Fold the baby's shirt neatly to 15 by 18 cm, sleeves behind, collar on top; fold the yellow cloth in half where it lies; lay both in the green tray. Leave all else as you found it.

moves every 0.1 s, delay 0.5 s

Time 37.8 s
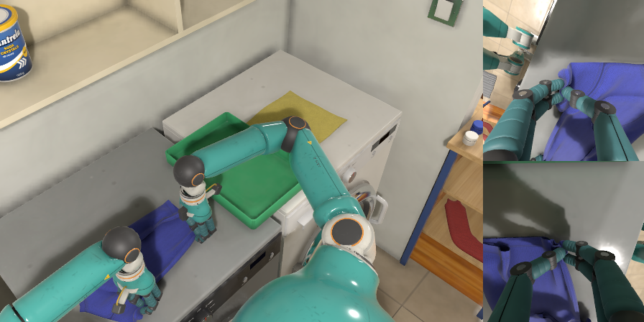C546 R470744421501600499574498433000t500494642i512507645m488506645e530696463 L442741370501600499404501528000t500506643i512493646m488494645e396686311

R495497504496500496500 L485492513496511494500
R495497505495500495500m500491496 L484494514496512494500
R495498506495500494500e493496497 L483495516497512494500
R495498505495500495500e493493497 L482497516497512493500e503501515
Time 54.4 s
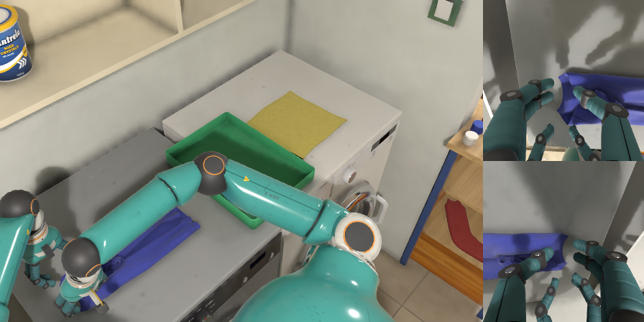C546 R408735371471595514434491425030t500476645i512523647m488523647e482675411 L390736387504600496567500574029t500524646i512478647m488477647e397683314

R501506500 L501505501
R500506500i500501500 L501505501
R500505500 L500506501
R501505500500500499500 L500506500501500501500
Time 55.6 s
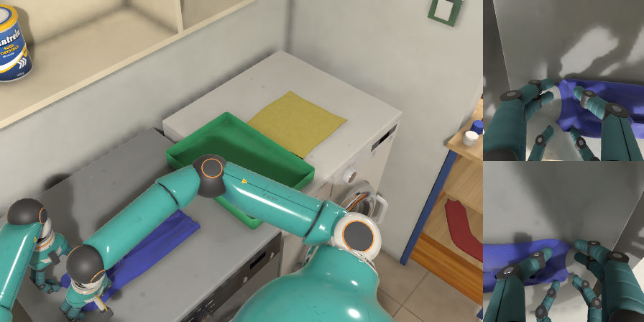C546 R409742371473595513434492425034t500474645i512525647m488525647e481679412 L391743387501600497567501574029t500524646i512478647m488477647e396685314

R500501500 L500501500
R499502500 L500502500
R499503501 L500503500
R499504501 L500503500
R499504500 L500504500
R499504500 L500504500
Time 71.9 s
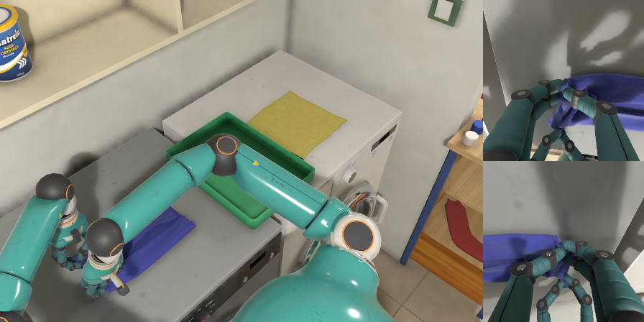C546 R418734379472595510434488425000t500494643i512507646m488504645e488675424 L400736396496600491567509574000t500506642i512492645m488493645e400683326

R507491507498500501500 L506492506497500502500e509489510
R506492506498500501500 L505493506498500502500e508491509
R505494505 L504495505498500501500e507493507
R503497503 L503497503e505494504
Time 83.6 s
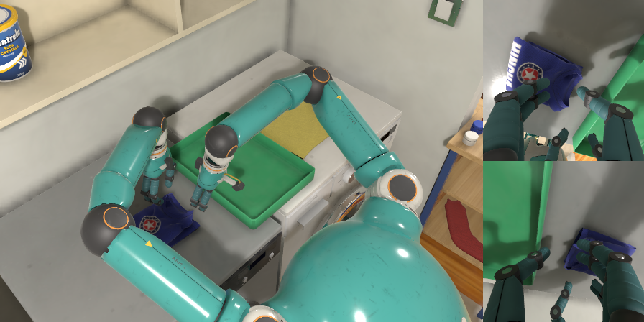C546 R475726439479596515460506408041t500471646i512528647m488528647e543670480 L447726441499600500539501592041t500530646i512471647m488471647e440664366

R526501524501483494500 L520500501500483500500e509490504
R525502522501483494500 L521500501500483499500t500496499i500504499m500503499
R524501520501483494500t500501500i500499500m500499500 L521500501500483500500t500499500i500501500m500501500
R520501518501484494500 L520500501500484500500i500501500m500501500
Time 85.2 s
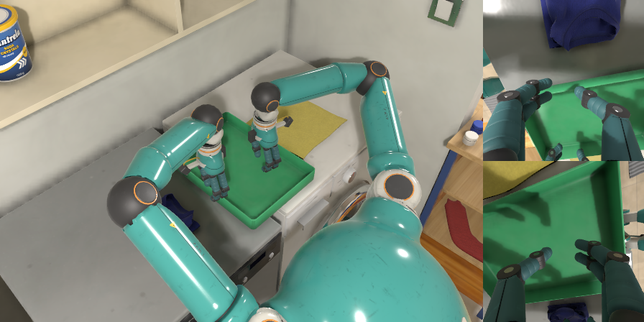C546 R512727472500600509555508417035t500474646i512525647m488525647e581676494 L479727443500600500445500584034t500526646i512475647m488475646e452654374

R503500503500492497500 L512501500500492500500t500499500e504501505
R503500502500493497500 L510501501500493500500e502502504
R502500502500494498500 L508501501500494500500
R501500501500497499500 L505500500
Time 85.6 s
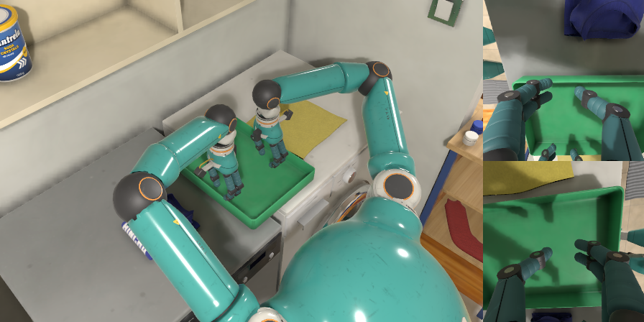C546 R515727475505599510568504427034t500474646i512525647m488525647e583677494 L486727443499600500432500573033t500526646i512475647m488475646e454654377

hold
hold
hold
hold
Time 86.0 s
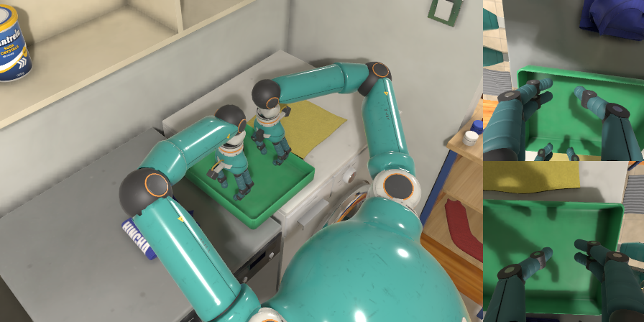C546 R517727476509599512578500437033t500475646i512524647m488524647e582677494 L492727443500600500422500563032t500525646i512476647m488476646e456654379

hold
Re502491497
Re502484494
Re502482493
R500500500500500500500e502482493
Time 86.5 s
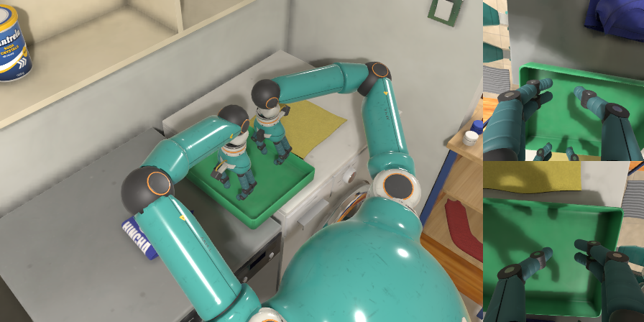C546 R518727477509599512580500440033t500475646i512524647m488524647e582677494 L493727443500600500420500561032t500525646i512476647m488476646e457654379

Re502481492
Re501483492
Re501484492 L500500500
Re501482491
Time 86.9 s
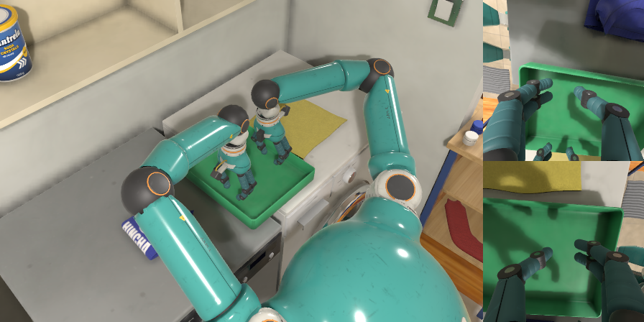C546 R518727477510599512580500440033t500475646i512524647m488524647e583673493 L493727443500600500420500561032t500525646i512476647m488476646e457654379

Re500481490
Re499483490
hold
hold
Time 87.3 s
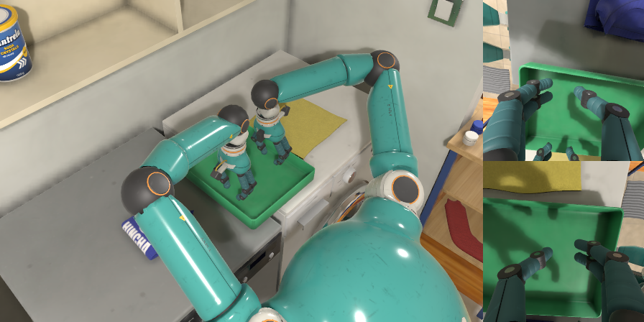C546 R518727477510599512580499440033t500475646i512524647m488524647e584665490 L493727443500600500420500561032t500525646i512476647m488476646e457654379

R500500500
hold
hold
hold
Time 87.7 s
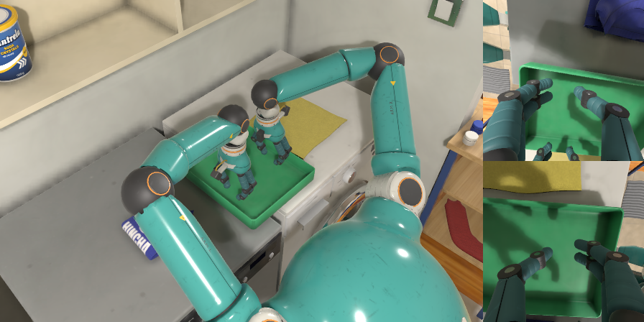C546 R518727477510599512580500440033t500475646i512524647m488524647e584658486 L493727443500600500420500561032t500525646i512476647m488476646e457654379

B500498500
B501494499
B502488497
B502484496
B502480496
B502476495
B503473495
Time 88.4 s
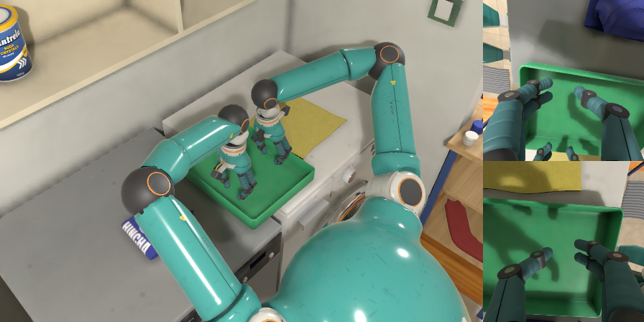C546 R518727477510599512580500440033t500475646i512524647m488524647e584657486 L493727444500600500420500561032t500525646i512476647m488476646e457654380

L501500501 B504470494
B504468493
B504466493
B504464493
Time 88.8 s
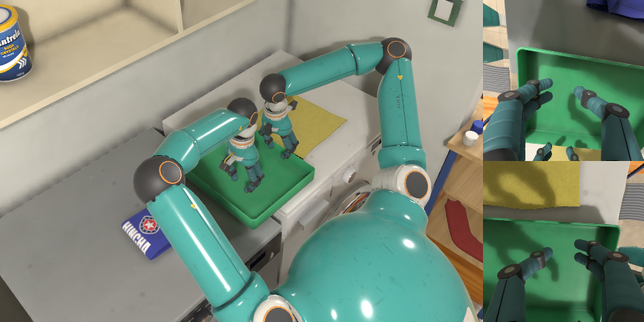C546 R524727484510599512579500439033t500475646i512524647m488524647e589657491 L499727451500600500421500562032t500525646i512476647m488476646e461654386

B504463492
B504463492
B504464492
B504465493
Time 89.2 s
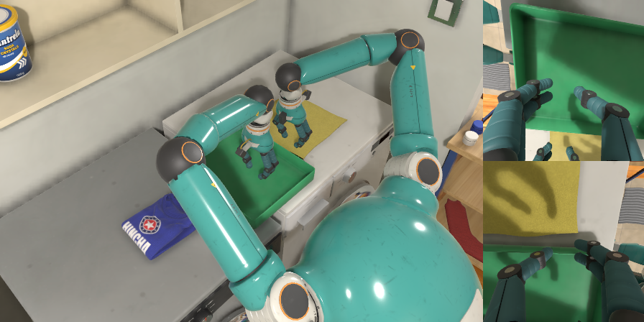C546 R533727494510599512578500437033t500475646i512524647m488524647e600657501 L508727462500600500422500563032t500525646i512476647m488476646e470654398

B504466493
B503468493
B503470494
B503473495
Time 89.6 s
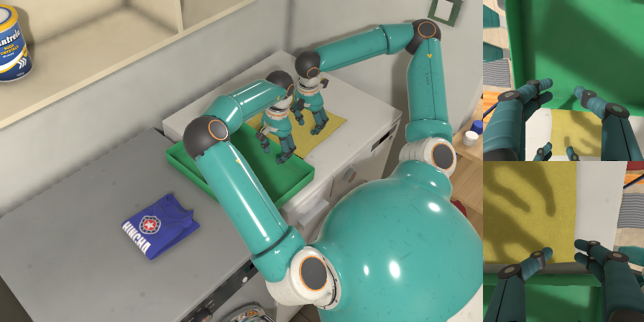C546 R548727509510599511576500435033t500475646i512524647m488524647e613657513 L522727478500600500424500565032t500525646i512476647m488476646e481654414

B503477495
B502480496
B502484497
B502488497
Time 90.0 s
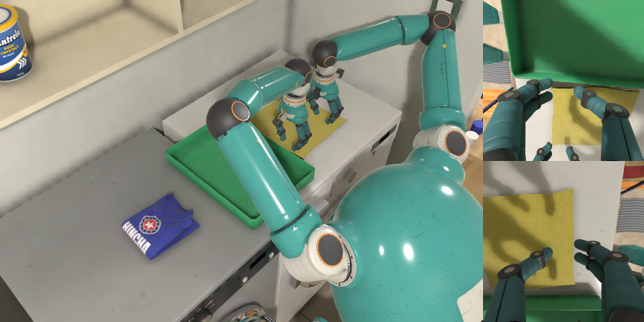C546 R561727521510599511575500434033t500475646i512524647m488524647e626657524 L533727490500600500425500567032t500525646i512476647m488476646e491654427

B501493498
hold
hold
hold
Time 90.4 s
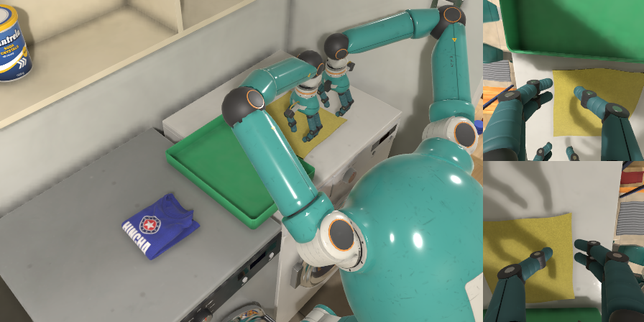C546 R569727529510599511574500433033t500475646i512524647m488524647e635657531 L541727498500600500426500568032t500525646i512476647m488476646e499654437

hold
hold
hold
hold
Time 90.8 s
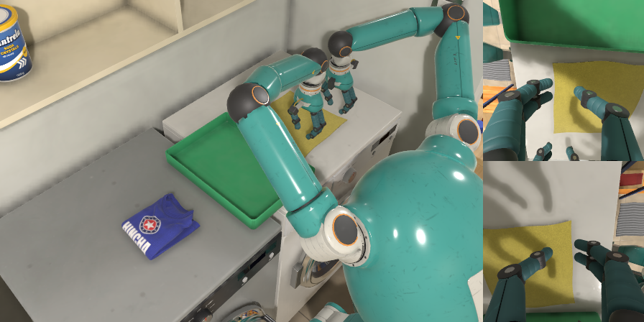C546 R571727532510599511574500432033t500475646i512524647m488524647e638657534 L544727501500600500427500568032t500525646i512476647m488476646e501654440

R501503500 L500503500
R501507501e502507504 L501507500
R502510501e502510506 L502511499
R502512501499500501500e503511506 L502513499
R502513501e504512506 L502514499500499500500
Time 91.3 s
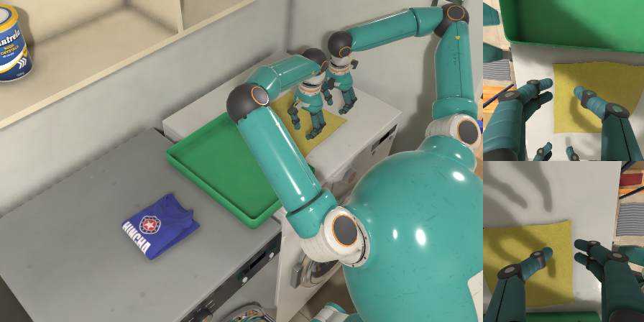C546 R571727531511599511574500432033t500475646i512524647m488524647e638657534 L543727501500600500427500568032t500525646i512476647m488476646e501654440

R503514501e503514507 L502516499
R503515501 L501517499
R503515501499500501500 L502516499
R502514501 L502515499500499500500
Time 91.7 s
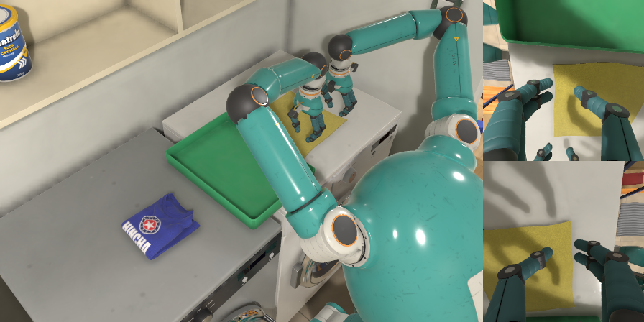C546 R572731531510599511574500432033t500475646i512524647m488524647e638660535 L544731500500600500427500568032t500525646i512476647m488476646e501655441

R502513501 L502513500
R502510501 L501511499
R502508501499500501500 L501508499
L500505500
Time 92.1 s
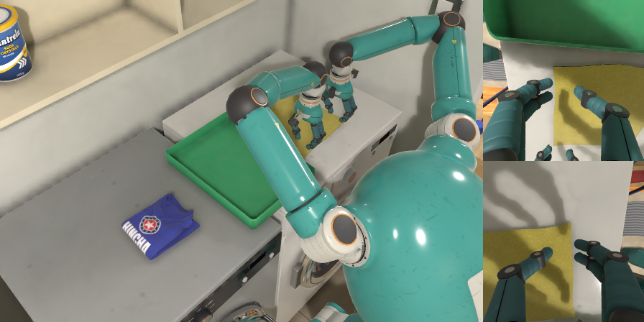C546 R573737532510599510574500432033t500475646i512524647m488524647e639665538 L545738500500600499426500567032t500525646i512476647m488476646e501657443

R500501500 L500502500
hold
hold
R500500500
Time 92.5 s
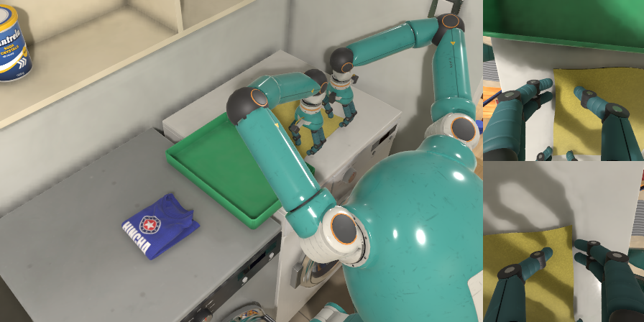C546 R574742532509599509574500432033t500475646i512524647m488524647e640667539 L545743499500600499425500567032t500525646i512476647m488476646e501659444

R500501500 L500501500
R500503500 L500502500
R500503500 L500503500
R501503500 L500504500
R501503500 L500504500
R501504501 L500503500
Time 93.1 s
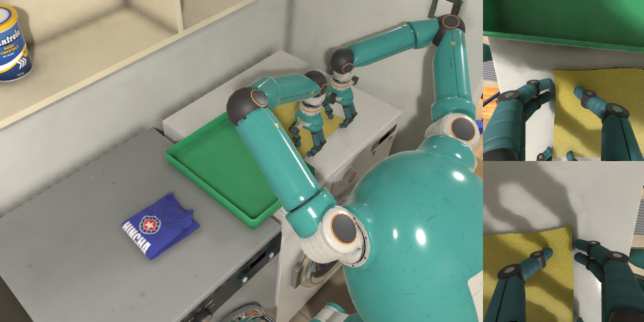C546 R574743532508599508574500432033t500475646i512524647m488524647e641668539 L545744499500600500425500567032t500525646i512476647m488476646e501660445

L500504500t500501500
hold
R501503500500501499500
hold
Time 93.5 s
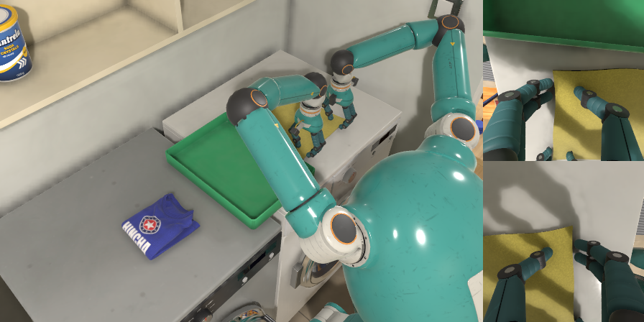C546 R574744532508599509574500433033t500475646i512524647m488524647e641668539 L545745499500600500425500567032t500525646i512476647m488476646e501660445

hold
R501503501t500501500i500499500 Lt500499500i500503500m500503500
R500503501t500505499i500496499m500497499 L500503501500500500500t500497499i500503499
R500504502500500500500t500503500i500496500m500497500 L499503501501500500500t500498500i500503500
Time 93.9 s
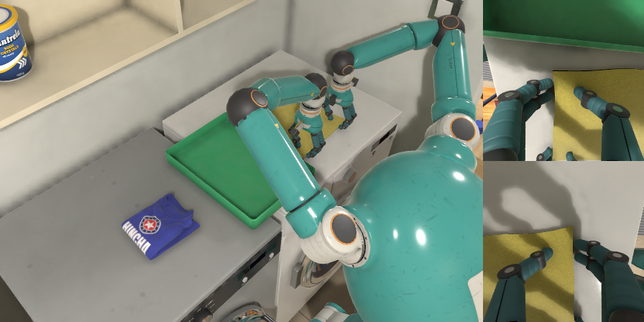C546 R574744533508599509574501432032t500475646i512524647m488524647e641669539 L545746499499600500425499567031t500524645i512476647m488476646e501661445

R500503502t500503499i500497499 L499503501t500497499i500503499m500503499
R500503502t500509497i500493498m500493498 L498502502500500500500t500491498i500507498m500507498
R499503502t500516494i500488496m500488496 L498503502500500500500t500485495i500512496m500512496
R499503502500500500500t500515494i500489496m500487496 L498503502t500486496i500511497m500511497
R499502502t500511496i500490497 Lt500489496i500509498m500510497
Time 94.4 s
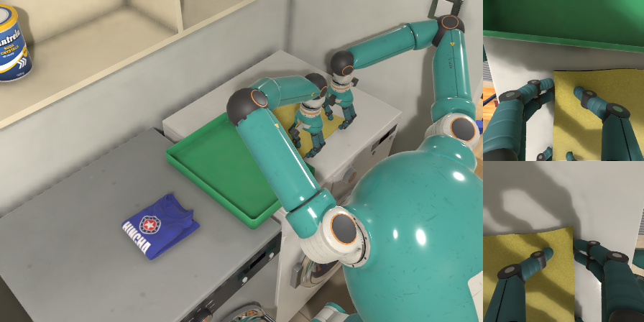C546 R574745533508599509573501432031t500476645i512523647m488524646e640669539 L545746500499600501425499567029t500524645i512478646m488478646e501660445

R499502502t500508498i500491498m500493499 L498502501t500491497i500508498m500509497
R498502503t500503501i500496500 L497503502t500491498i500509498m500508498
R497502503t500497504i500501502m500501502 L497502502t500494499i500507499m500507499
R497502503t500498502i500500501m500500501 L497502502t500495499i500507498m500507499
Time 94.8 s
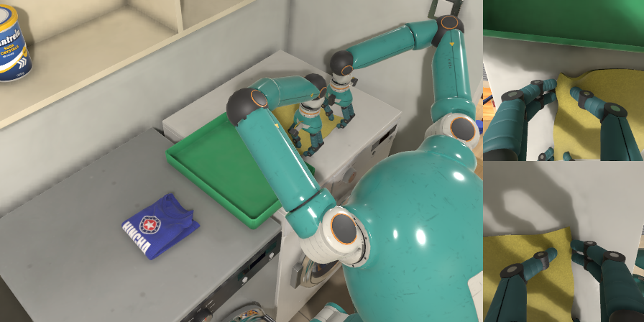C546 R573745533507599510574501432016t500484643i512517645m488518645e640669539 L545746500499600502425498567016t500517643i512484644m488482645e501661445

R498503503t500501501i500497500m500498501 L497503503t500494498i500508498m500508498
R498503503t500503499i500495498m500495499 L497503503t500493497i500508497m500508497
R497503503t500505498i500494498m500494499 L497503503i500509497
R497503503t500507497i500492497m500493498 L496503503
